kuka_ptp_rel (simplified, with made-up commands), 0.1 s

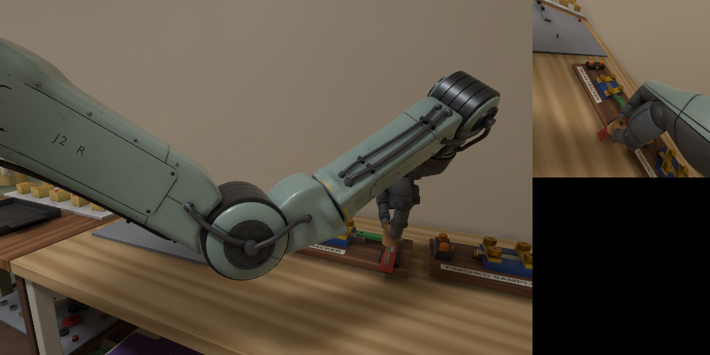R joints 48 47 75 38 -108 -60, 603 -395 125, 0 0 -100, 87 49 0, 9, tips 19 37 149, 21 76 150, 8 54 76, -14 52 68. Torso joints 577. Base. Camera -17 -432 362, 87 43 -24, 44 -90 0

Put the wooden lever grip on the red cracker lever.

PTP_REL {A1 -0.01, A2 -0.36, A3 -0.32, A4 -0.14, A5 0.53, A6 -0.44}
GRIP(0.0)
